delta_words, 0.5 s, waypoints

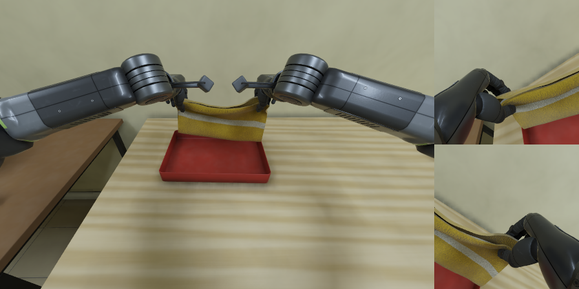R 131 226 480, 0 90 44, 0 -44 90, 4, tips 16 34 125, 21 53 125, 4 55 125, -12 50 122, -27 50 109. L -108 227 482, 0 90 44, 1 44 -90, 7, tips 16 -34 125, 22 -55 125, 4 -55 125, -13 -49 122, -28 -51 109. Base. Head 0 29. Camera 470, 0 62 78, 100 0 0

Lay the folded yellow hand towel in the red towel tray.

R right 1 near 1 tipaway 0 close 4t502523492i499489496m500495498r500499500l500500500 L right 1 up 1 near 1 tipaway 0 close 7t501476492i498512495m501505498r500500500 B517520500 E500500
